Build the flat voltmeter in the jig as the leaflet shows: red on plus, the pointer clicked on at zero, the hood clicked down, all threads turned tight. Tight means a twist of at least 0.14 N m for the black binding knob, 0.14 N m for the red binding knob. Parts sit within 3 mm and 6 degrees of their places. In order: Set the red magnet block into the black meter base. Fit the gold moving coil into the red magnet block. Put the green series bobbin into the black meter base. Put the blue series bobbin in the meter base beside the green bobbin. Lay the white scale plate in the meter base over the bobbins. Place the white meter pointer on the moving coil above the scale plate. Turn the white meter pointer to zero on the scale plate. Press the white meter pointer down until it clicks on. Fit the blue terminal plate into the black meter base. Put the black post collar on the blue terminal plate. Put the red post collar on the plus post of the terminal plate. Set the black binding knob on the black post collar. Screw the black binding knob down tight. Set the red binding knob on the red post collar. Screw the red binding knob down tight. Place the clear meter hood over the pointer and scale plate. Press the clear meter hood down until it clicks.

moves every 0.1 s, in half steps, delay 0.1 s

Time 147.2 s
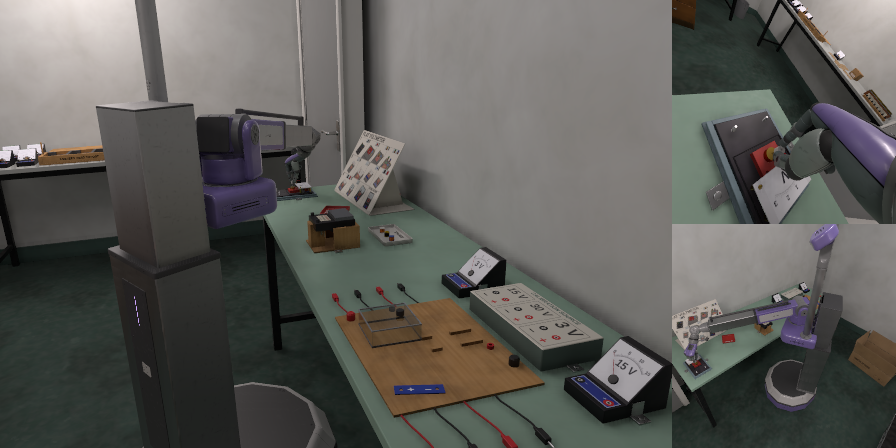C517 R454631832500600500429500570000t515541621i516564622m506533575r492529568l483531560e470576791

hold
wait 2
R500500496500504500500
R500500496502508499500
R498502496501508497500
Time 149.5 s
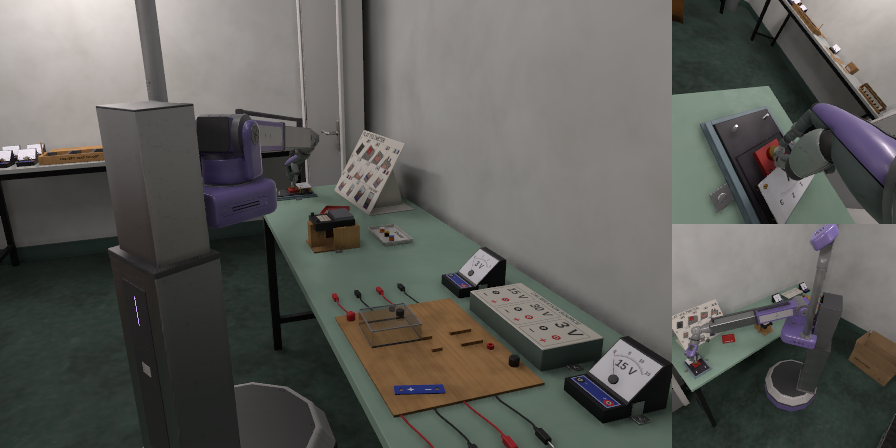C517 R454632832500600500433500574000t515541621i516564622m506533575r492529568l483531560e468578790

hold
hold
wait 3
R499496498500502500500
R499496498500504500500
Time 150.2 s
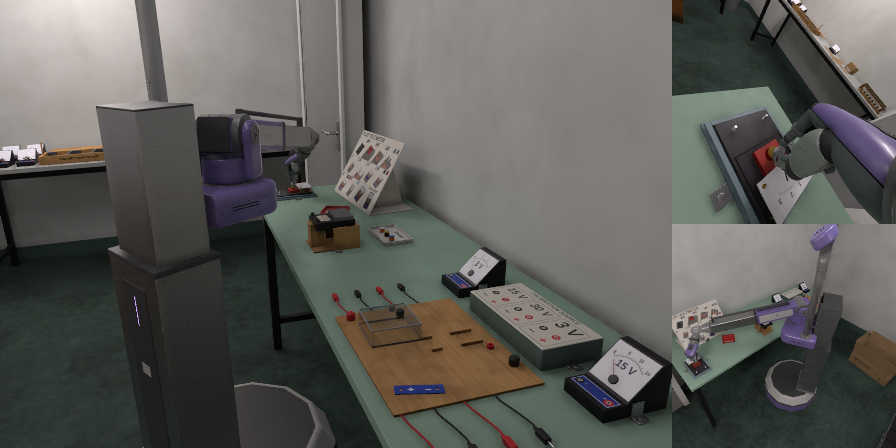C517 R454632832500600500433500575000t515541621i516564622m506533575r492529568l483531560e468577789

R499498498500506500500
R499502498
R499504498
R499504498
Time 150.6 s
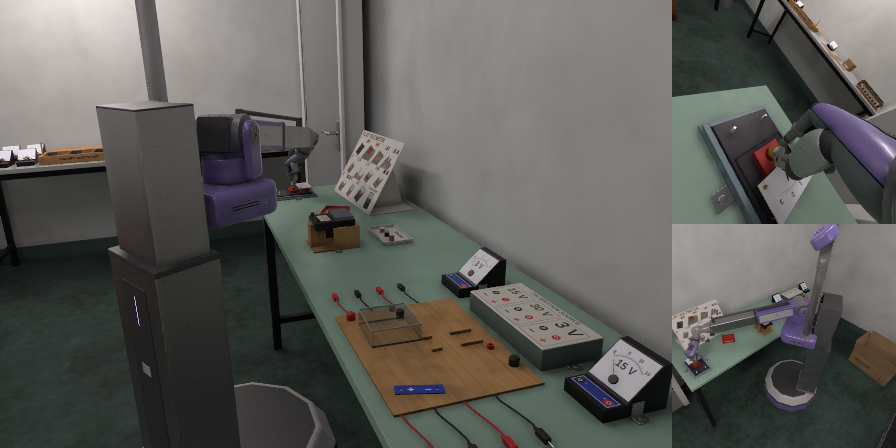C517 R454632832500600500435500576000t515541621i516564622m506533575r492529568l483531560e468578789

R499504498
R499504498
R501506497
R501496497
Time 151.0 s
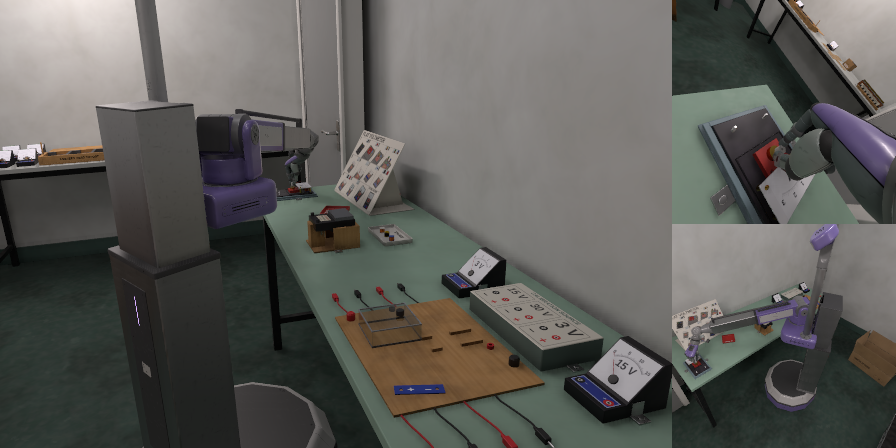C517 R454633832500600500435500576000t515541621i516564622m506533575r492529568l483531560e468578789

hold
hold
hold
hold
